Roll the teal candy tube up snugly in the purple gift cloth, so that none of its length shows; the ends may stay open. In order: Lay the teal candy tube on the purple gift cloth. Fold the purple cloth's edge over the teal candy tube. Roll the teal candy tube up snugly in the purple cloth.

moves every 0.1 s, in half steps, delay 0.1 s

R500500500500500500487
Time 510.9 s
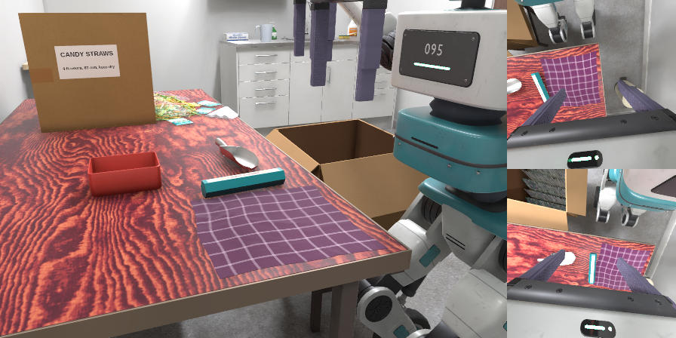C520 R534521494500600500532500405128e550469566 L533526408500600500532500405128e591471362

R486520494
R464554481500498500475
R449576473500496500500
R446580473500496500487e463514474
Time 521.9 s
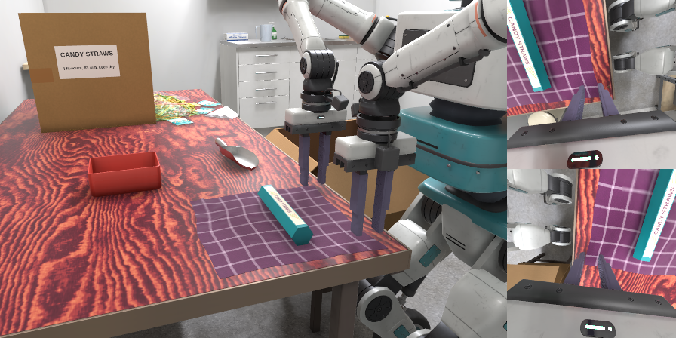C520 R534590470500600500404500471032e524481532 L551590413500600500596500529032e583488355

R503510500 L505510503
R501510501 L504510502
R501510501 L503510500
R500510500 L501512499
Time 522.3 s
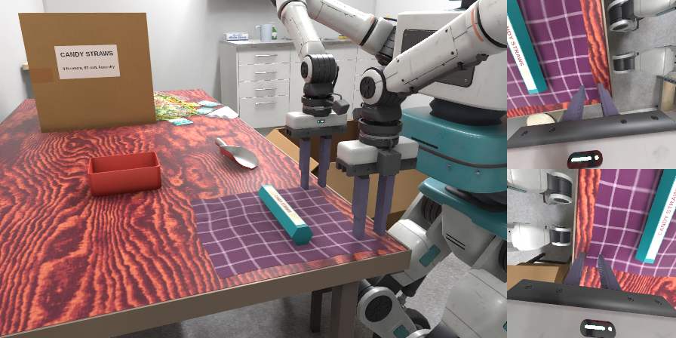C520 R535592470500600500404500471032e523484532 L552592414500600500596500529032e582489355

R500510500 L500512500
R500512500 L500510500
R500512500 L500510500
R500498500 L500500500
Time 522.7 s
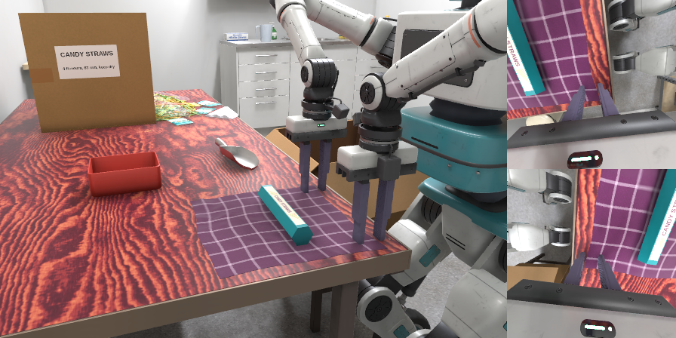C520 R535594470500600500404500471032e523485531 L552594414500600499596500528032e582490355

hold
hold
R500500500
hold
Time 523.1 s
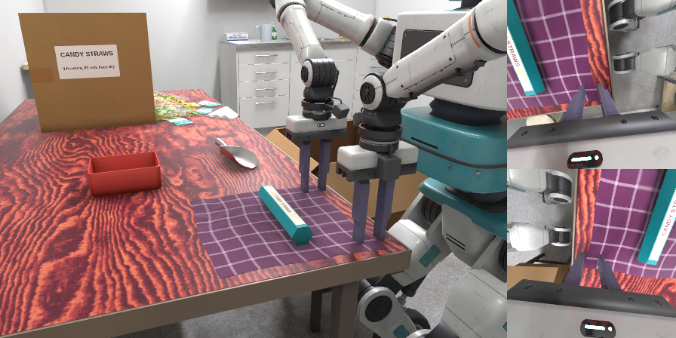C520 R535594470500600500404500471032e523485531 L552594414500600500596500529032e582490355

hold
R500502500 L500502500
R500504500499500501490 L500504500503500500490
R497504500 L497504500
R493504498500500500479 L493504498500500500479
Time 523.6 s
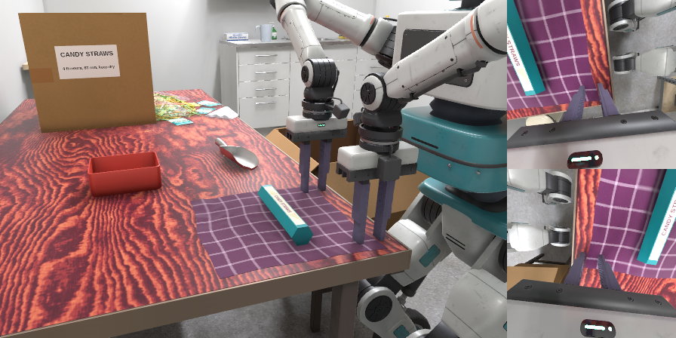C520 R535594470499600500404499471032e523485531 L552594414500600501596500529032e582490355

R490504498 L490504498
R490504498501500499494 L490504498500502500469
R489504499500500500494 L489504497
R490504498 L490504495501500499500
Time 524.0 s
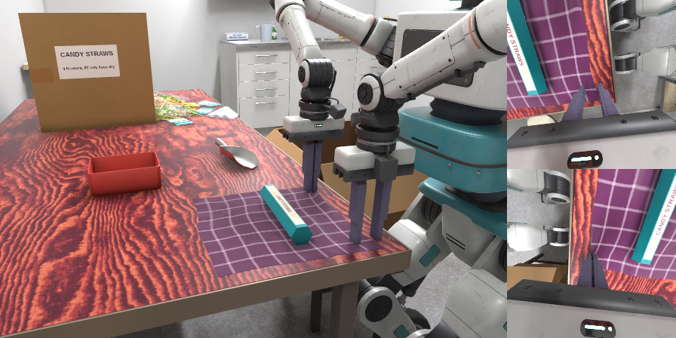C520 R533594469500600500404500471002e522485531 L550594413499600500596501528031e582491355

L495504497
R496504498 L499504499
R497504500
L497504497
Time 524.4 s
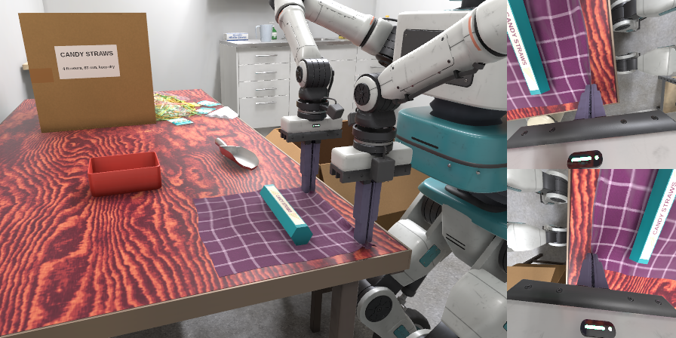C520 R531594469499600500404499472002e522486531 L549594413500600501596500528002e582491355

R499504501
hold
L499504499
hold
R497500500 L496500498
R487476498 L485474495
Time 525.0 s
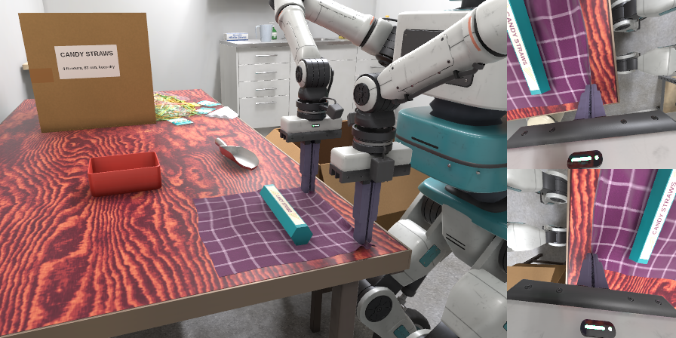C520 R531594469499600499404499471002e522486531 L549594413500600501596500528002e582491355

R476448494 L474442491
R466438492 L462430488
R458444489 L453436486
R450454486 L443448484
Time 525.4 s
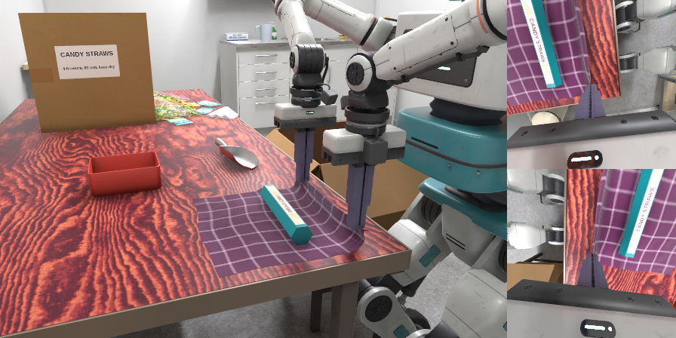C520 R527585468499600499404499471002e524483535 L544584411500600501596500528002e584488354

R444462485 L436458482e491488516
R440474484e497500484 L432472480
R439486482e494504478 L429484480
R442502482e490512477 L432504480
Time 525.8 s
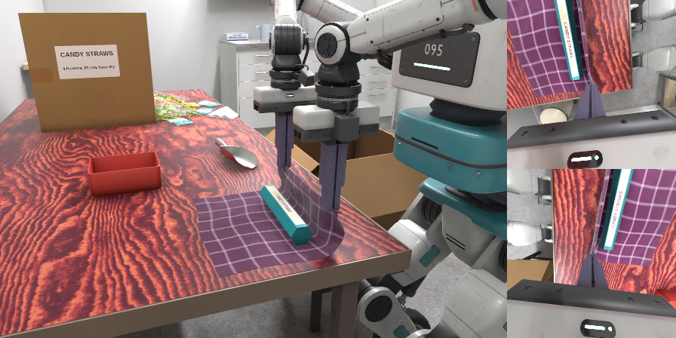C520 R515577464500600500404500471002e524482534 L530575407500600501596499528002e582486357

R447514485 L436516482
R455520489 L447526485
R462524491 L457532488
R472528493 L467536490
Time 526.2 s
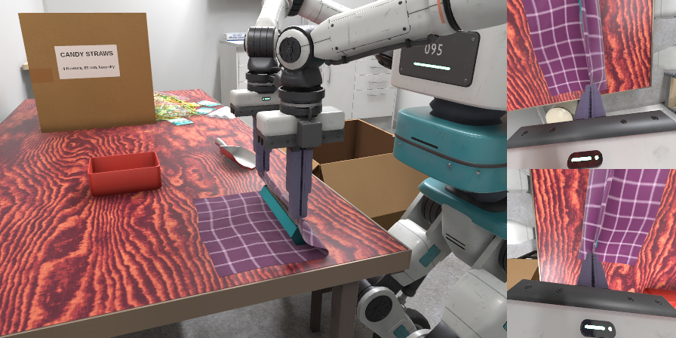C520 R504579461500600500404500471002e522486530 L517577403501600501596499528002e576490361

R481528493500500500515 L475534493499500501515
R485516495 L482522495
R486506496500500500532 L486508496499500501532
R487500498 L488502495
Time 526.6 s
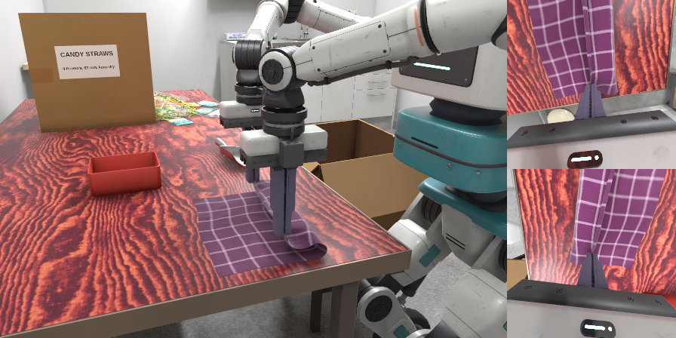C520 R499584459500600500404500471002e520490527 L511584401500600500596499528002e572495363

R489500497 L489500497
L493500498
L497500500
hold
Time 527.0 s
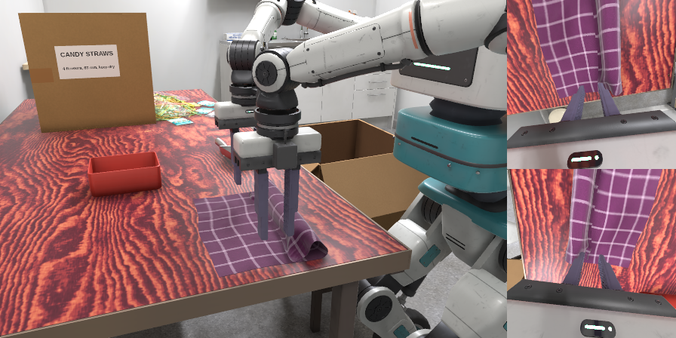C520 R496584459500600500404500471034e520491526 L509584401500600500596500528034e571496364

hold
R513480499497500505511 L514478509502500506512
R527462497492500509517 L526460520503502513518
R536466492486500518500 L532466527503502521500
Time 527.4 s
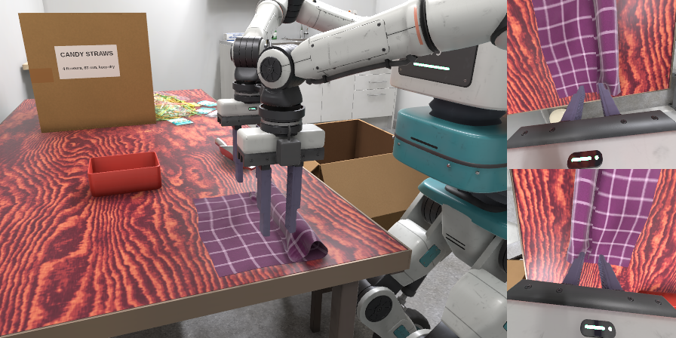C520 R498581459498600498404497471034e520490527 L510581402497600501596503528034e572495363

R538486485480498523524e522464537 L533488535504502529524
R539498481477498526500e522466531 L536498540508504533500
R542500481477498526506 L536498543508504533516
R539504484479498524500e509490522 L533502540507504532500
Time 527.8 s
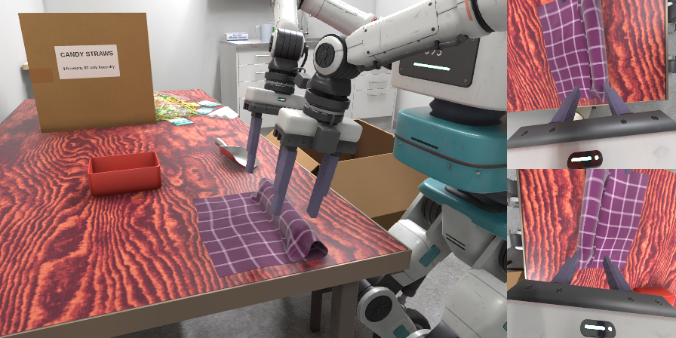C520 R507578456480597483407476472064e525482534 L518578410475597505594523526064e582488356

R532508485479498521500e497512518 L528508534505504530500
R518518484483498520500e488522505 L516520524504504526500
R504530486488498519497e484526491 L502532514500502521497
R489542491492500515500e481532482 L490542504499500517500
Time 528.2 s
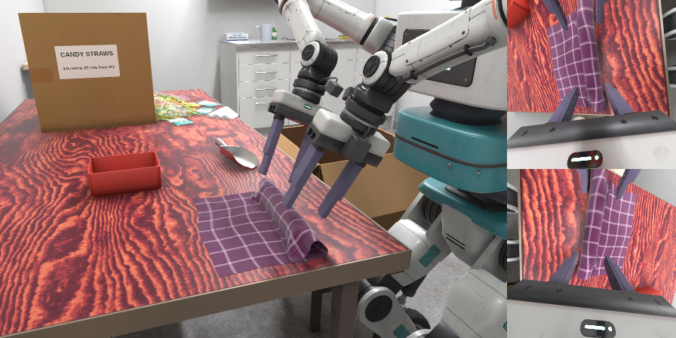C520 R512581452465589470413458475064e525483537 L522581416455589508587542524064e587487352

R483544493495500512500 L483544499498500515500e480532502
R488528495498500510500 L487528498
L496510498
hold
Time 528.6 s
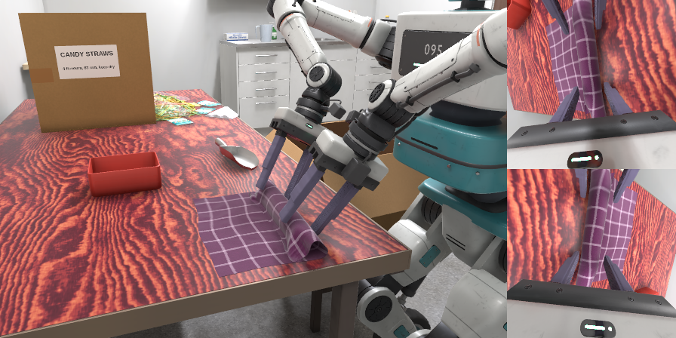C520 R510588451458585467417450477061e521489533 L520588416447585507583550524061e583493353

hold
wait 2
R499502501499500501476
R497504500
hold
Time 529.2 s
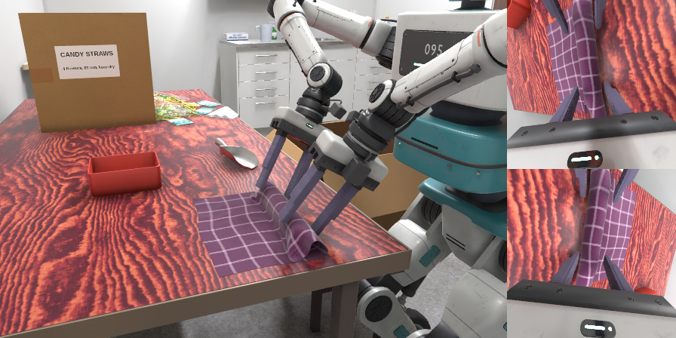C520 R510588451458584467417449477061e521490534 L520588416447585507583550524061e583493353

R499502499502500496500e497510508
R499502501507500478500e500506516
R497500503512500460500e503496516
R497498500515500447500e495518512
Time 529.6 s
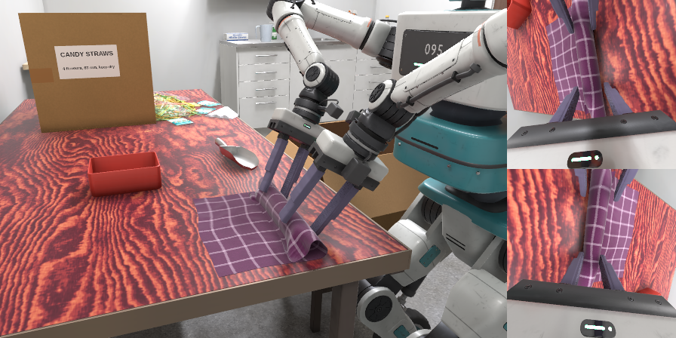C520 R509589451463588469414455476039e521491535 L520588416447585507583550524061e583493353

R499500499515500441500e483556505
R501500499515500439500
R504502502517500437500
R503504500518498436500
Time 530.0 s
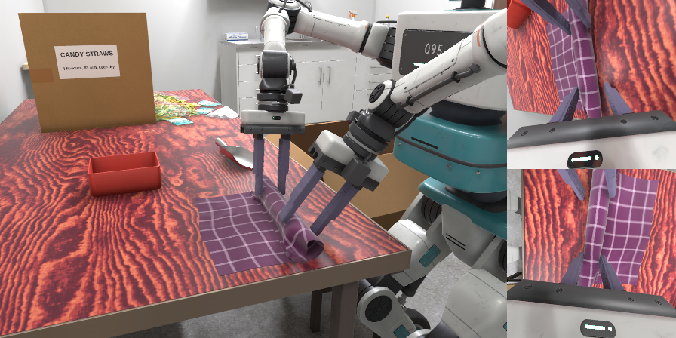C520 R508588451502598479404497474039e518499536 L520588416447585507583550524061e583493353

R503504500517498437500
R501504499513500443500
R501502499511500455522 L500500500500500500476
R499500499 L499502501500500503500
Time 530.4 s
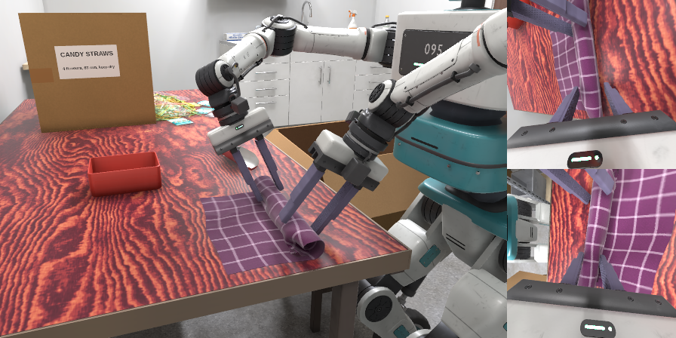C520 R509588451546588491413543476039e515512520 L520588416447585507583550524061e583493353

L497502500
R497496500500500506500 L500502500
R496498501498500513500 L497502497501500492500
R496498501494500529500 L497500497506500473500e503498497
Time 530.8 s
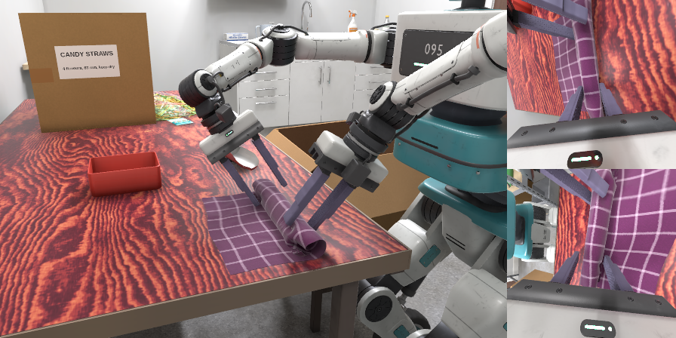C520 R509588451554584493417551477061e515515515 L520589416446584507583551524039e583494352

R501500501489500545500 L499498499511500458500e500506497
R503500500485500553500 L499500499513500448500e487526501
R504500502484500557500 L500500500515500441500e471546510
R504498502484500557500 L501502501518500439500
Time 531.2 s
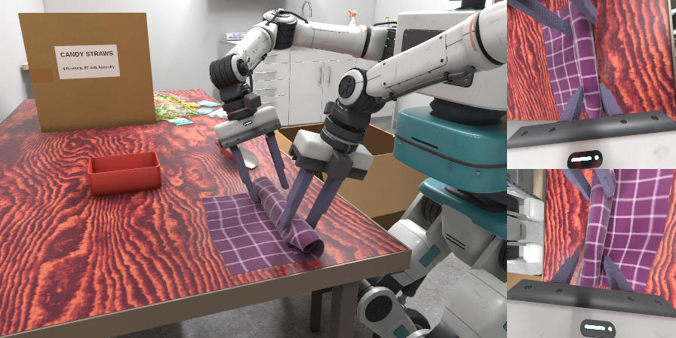C520 R509588451527595487406523474061e516505528 L519588416471595513593525527039e582496353

R506498500484500554500 L504504502518502439497
R506500500485500553500e519448518 L504504502516502440500
R506502500486500550500 L503506503515502444500
R504502499489498545500 L501506501512500450500
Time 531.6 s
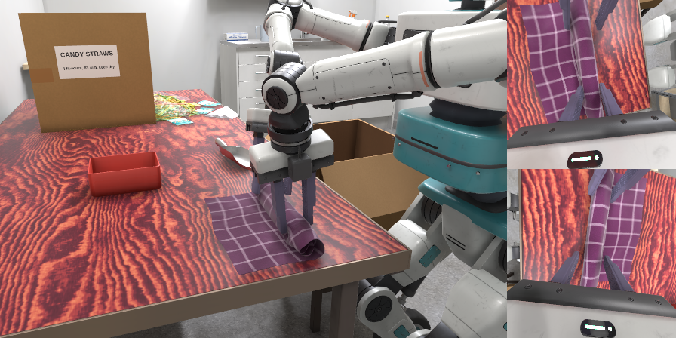C520 R509588451485596475406479474061e520493537 L518588416514595526594478526040e571506360

R501502501489500539476 L501506501510500457522
R499502499491500529500e493512493 L501504501506502471500
R499502496495500515500
L501502499499500501500
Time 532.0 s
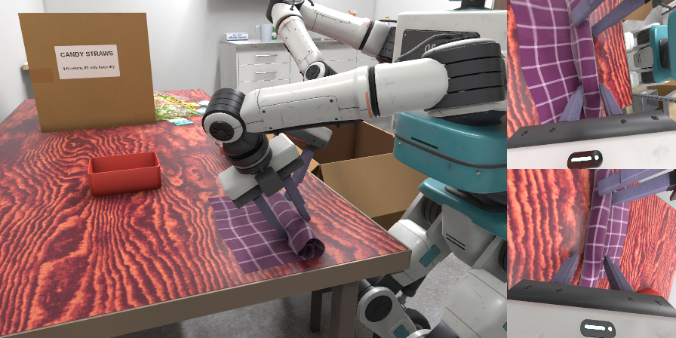C520 R510588451459585467416451477061e520493536 L518588416543584535583448522039e561517375

R497502500501500499500 L500498497497500505500
R497502503504500486500 L497498497495500515500
R497502503509500471500 L499500499490500531500
R497500503512500460500 L501500499488498543500
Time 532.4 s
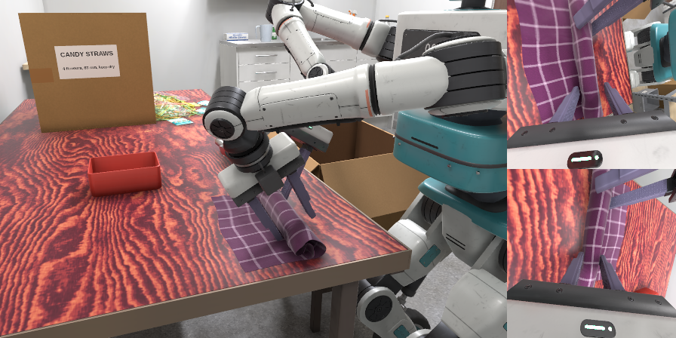C520 R510588451461586467415452476039e520492536 L518588416539586533585453523061e562515372

R497500500514500450500e494518502 L503500500487498552500
R499500499516500443500e480560502 L503500500487500554500
R503502500515500439500 L504498502487502554500
R503504500517500437500 L505500503485500556500
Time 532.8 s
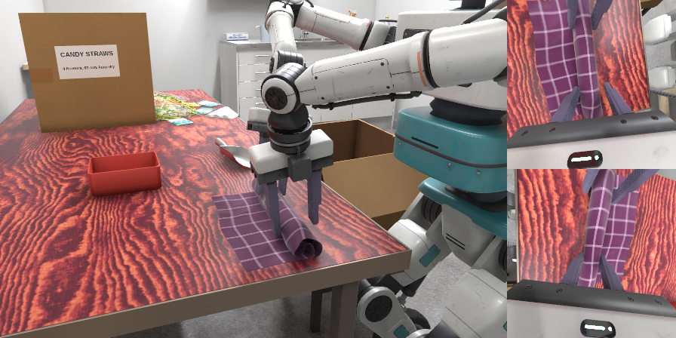C520 R509588451492597477405486474039e519496537 L518588416504597523596489527061e574503357

R501506499517500437500 L505500503485500556500e539444484
R501506499515498439500 L505502503485500553500
R503506500515498444500 L504502502487500549500
R503504497513500454522 L503502503490502541476
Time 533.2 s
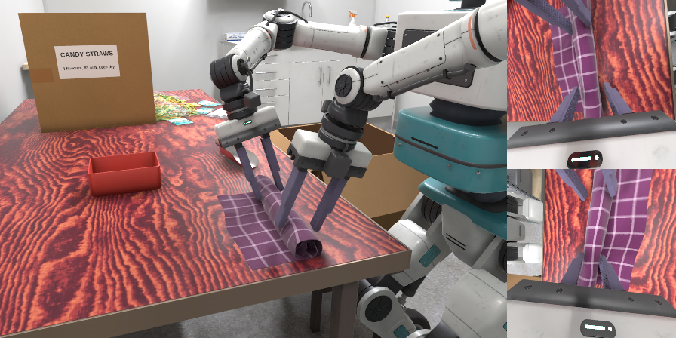C520 R508588451536592488409533475039e515508525 L519588416464593511591532526061e583493353

R503502497506500476500 L500502503496500525500
R501498499 L497502503498500510500
R499496501498500504500
R496498498498500513500 L497502497501500492500
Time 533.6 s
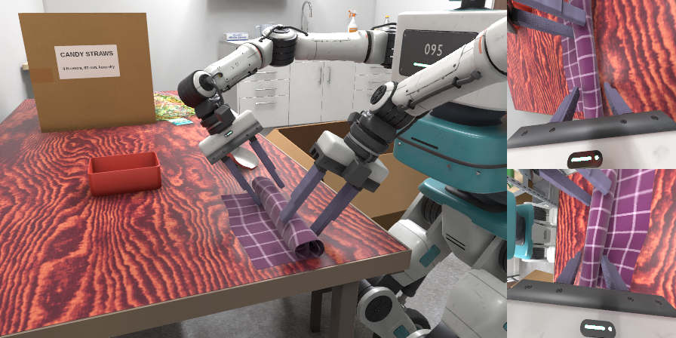C520 R509588451555583493418552477060e515516514 L520589416446584507583551524051e583496351

R497500500494500529500 L497502497506500473500
R501500501489500545500 L497500497510500457500e496498504
R503498503485500553500 L497502497513498446496e486538496
R503498500485500556500 L499502499516500440500e471552507
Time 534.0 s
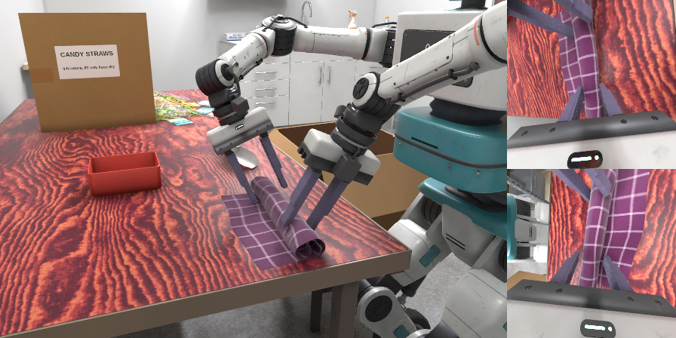C520 R508588451537592489409533475061e515509524 L519588416461592510590535525040e583494352

R504498499484500557500 L503504500518502439500
R506500500485498556500e520444538 L504506502518502439500
R506502500485498553500e520442517 L503506503515500439500
R506502500486500550500 L501506501513500443500
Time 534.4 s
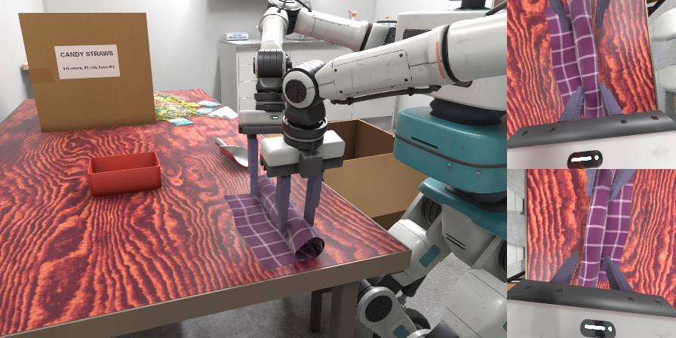C520 R509588451495597478404489474061e519496536 L518588416503597523596490527040e575504357

R506502500488500543500 L501508501513502451500
R504502499489500539476 L501506501512502457521
R500502497491500529500 L501504501508500469500
R497500497495500515500 L501500501
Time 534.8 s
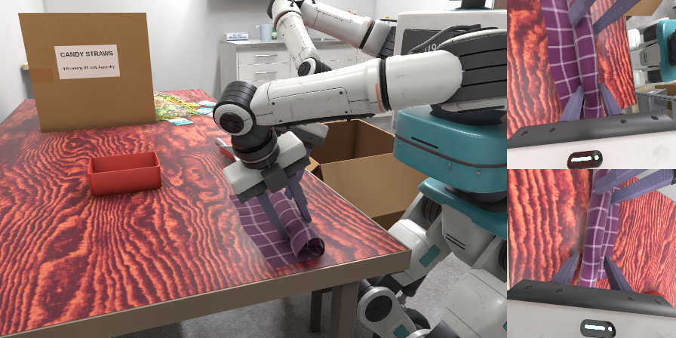C520 R510588451463588469414455476061e521491536 L518588416539586533585452523040e562515372

L500498500499500501500
R497502500 L497496497498500507500
R499504501505500488500 L497498497495500515500
R497502503509500471500e511472501 L499500499491500532500
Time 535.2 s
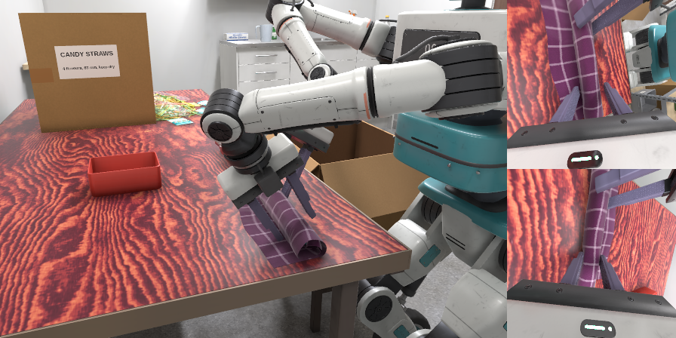C520 R510588451458584466417449477039e520493535 L518588416542584534583449523061e561516374

R496500501511500458497e508480503 L501500499488500543500
R497500500514500450500e494520508 L503498500486500550500
R499500499516500443500e479564500 L503498503485500553500
R503502500517500437500 L505500503487500554500
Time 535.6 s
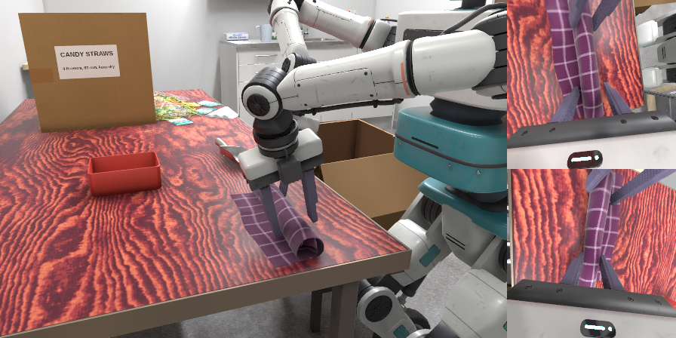C520 R509588451482595474407475474039e521491536 L518588415515596525594478527061e571506361

R504504502517500434500 L505500503487500557500
R503506500518498436500 L505500503485500559500e541454477
R501506499516498440500 L505502503485502556500
R501506499515500444500 L504504502487502549500
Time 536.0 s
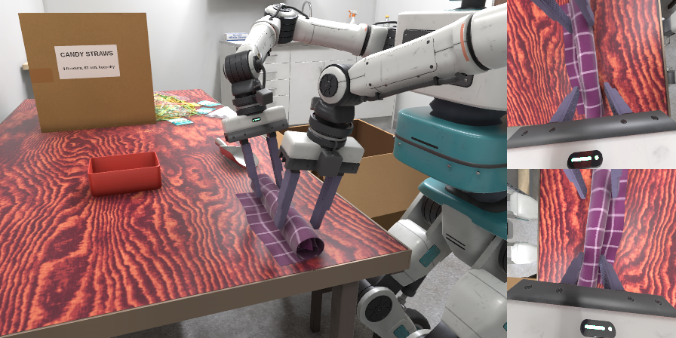C520 R508588451527595486406523474039e516505528 L519588416473595514594523527061e582496352

R504504499511500455500 L503502503491500538500e502506496
R504502499506500476500 L500498503494500521500
L499498501498500507500
hold
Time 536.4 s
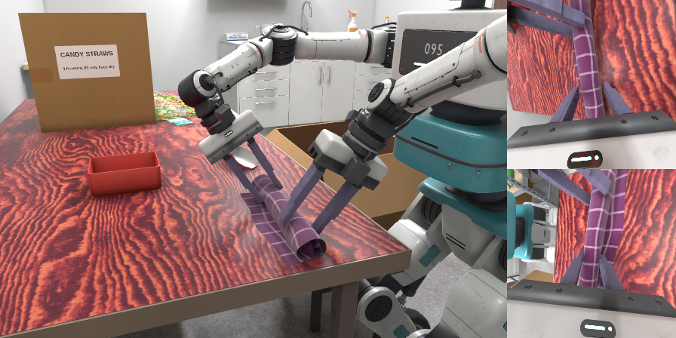C520 R509588451555583493418553477039e515515514 L520588416448585507584550523061e583496351

hold
hold
R497500500499500501521 L497502500500500503477
R497498500500500503500
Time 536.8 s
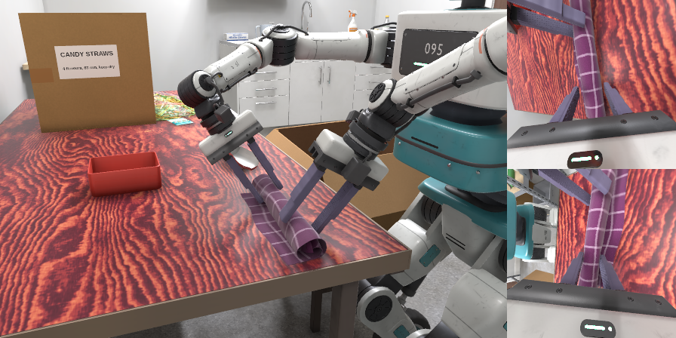C520 R509588451555583493418553477039e515515514 L520588416447585507583550523061e583496351

R497496500500498506500 L500504500500500500500
R497496500498500510500 L499502499500500494500
R499500501494500524500 L499502499504500478500
R501500501489500542500 L499498499511500461496e500496503
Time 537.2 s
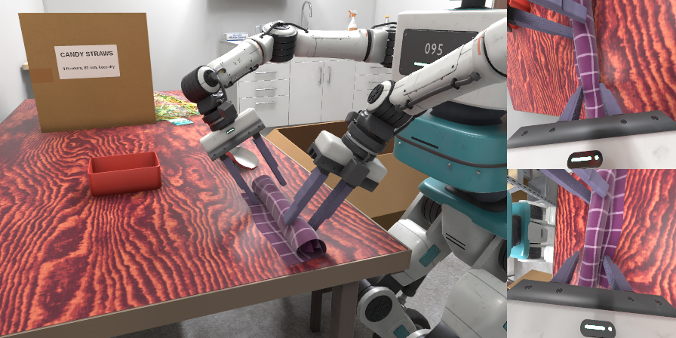C520 R508588451550586492415547477060e515514516 L520589416449586507585548524040e583496351

R504500502485500553500 L499498499513500448500e490528498
R504500502484500557500 L499498499516500440500e474554504
R504498502484500557500 L501500501518500436500
R506498500485500556500 L503502503518502439500
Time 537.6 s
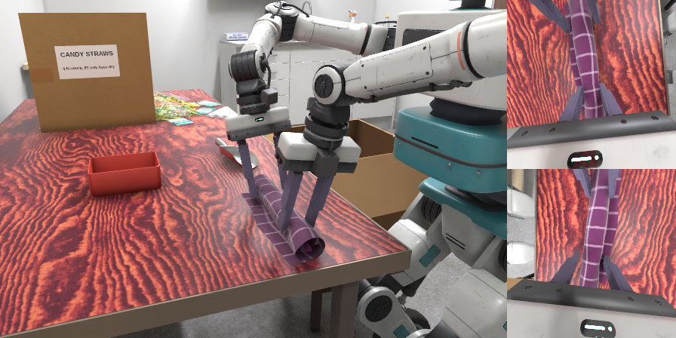C520 R508588451512598482404507474060e517502532 L519588415486598518596508527040e580500352

R506500500485500556500e522442515 L503504503515502441500
R506502500487498552500 L500504503515500444500
R506502500488498543500 L499504501513500451500
R503502500489500539500 L497504500511500458500
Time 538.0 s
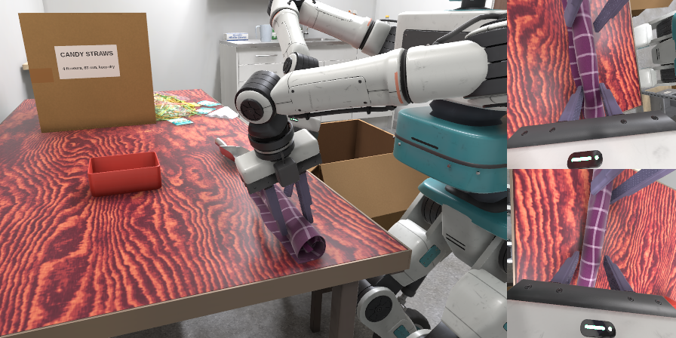C520 R510588451473592472410466474060e521490537 L519588416529591530590464525040e568511363

R500502497490500531477e495506486 L499500499508500469521
R499502496493500517500 L499498499503500489500
R497502497 L497496497499500501500
R497502500501500499500 L496494496497500505500
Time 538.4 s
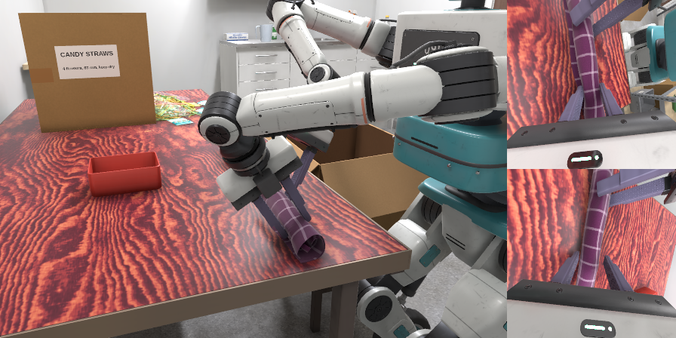C520 R510588451458584466417449477057e521491535 L519588416544583535582447522040e561518375

R496502501505500488500e501502510 L490486495
R497498503509500468500e503504519 L482472495
R497498500514502453500e497516518 L481454493498500510508
R497498497515500444497e487546506 L487438485493500522500
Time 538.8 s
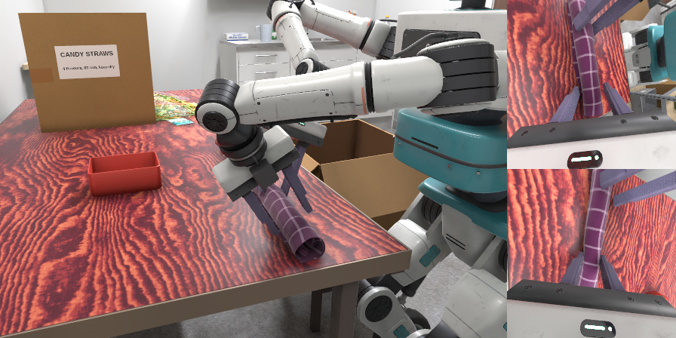C520 R509588451471591471410464475040e521492537 L516584415542585533584450523069e560516376

R501498499515500439500e481564493 L491424478491498532500
R503500500515500436497 L503416473491498538500
R503502500517498434500 L520412466489500542500
R501502499517498437500 L532416464489500542500
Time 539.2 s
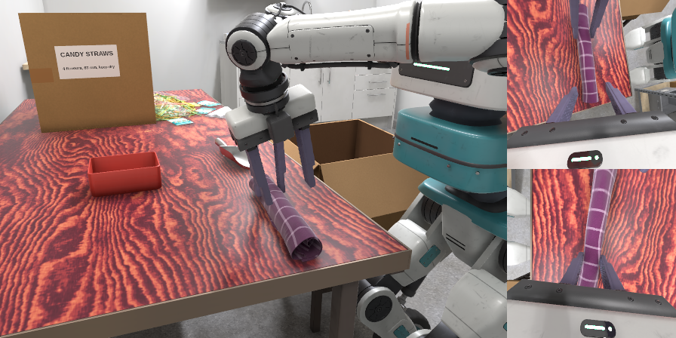C520 R509588451516597483404511474040e517503535 L516567410518595527593475526069e569502364

R500502497516500443500 L534438469492500534500e583450440
R499502499514500450500 L531460475494502524500
R499502499509500468500 L521480484496502514500
L509492495
